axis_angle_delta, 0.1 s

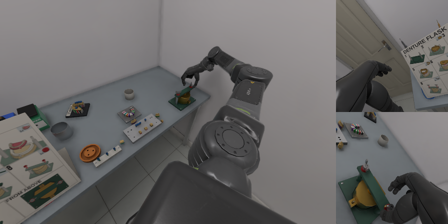R 279 -757 875, 0 0 -100, 97 23 0, 47, tips 19 14 125, 24 76 126, 7 76 126, -10 40 66, -22 39 59. L 396 362 1066, 34 0 -94, -94 0 -34, 96, tips 15 12 123, 21 -106 124, 4 -106 125, -13 -107 122, -28 -104 102. Base. Head -60 43. Camera 81 -73 1318, 30 -63 -72, -86 -50 9

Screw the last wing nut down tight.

right position: -1.1 -0.9 -0.2; rotation: -0.43 0.78 -0.45 0.1; gripper: 4.3; thumb: -0.3 -0.1 0.0; index: 0.0 -0.6 0.0; middle: 0.0 -0.6 0.0; ring: 0.0 0.0 0.0; little: 0.0 0.1 -0.1
left position: 0.0 0.0 0.0
base: 0.0 0.0 0.0
